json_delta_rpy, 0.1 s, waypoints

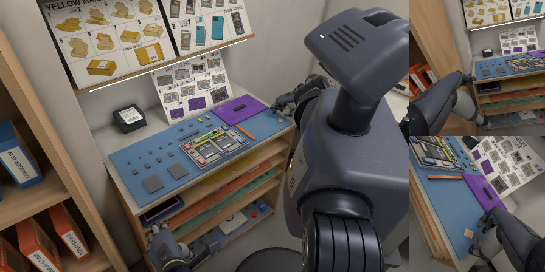R 124 -617 31, 0 0 -100, 98 -20 0, 12, tips 17 28 107, 17 67 108, 6 44 74, -10 40 66, -22 39 59. L 391 145 145, -4 -56 -83, -84 46 -27, 96, tips 15 12 123, 21 -106 124, 4 -106 125, -13 -107 122, -28 -104 102. Camera 219 468 817, 20 -73 -66, -97 -23 -4

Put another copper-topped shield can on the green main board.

{"right": {"position": {"x": 0.7, "y": 6.3, "z": -20.0}, "rotation": {"roll": 0.0, "pitch": 0.0, "yaw": 6.3}, "thumb": {"thumb_x": 0.0, "thumb_y": 0.1, "thumb_z": 0.0}, "index": {"index_x": -0.4, "index_y": -0.4, "index_z": 0.1}, "middle": {"middle_x": -0.3, "middle_y": 0.2, "middle_z": -0.6}, "ring": {"ring_x": -0.1, "ring_y": -0.3, "ring_z": -1.3}, "little": {"little_x": 0.2, "little_y": -0.1, "little_z": 0.0}}, "left": {"position": {"x": -0.1, "y": 0.8, "z": -0.8}}}
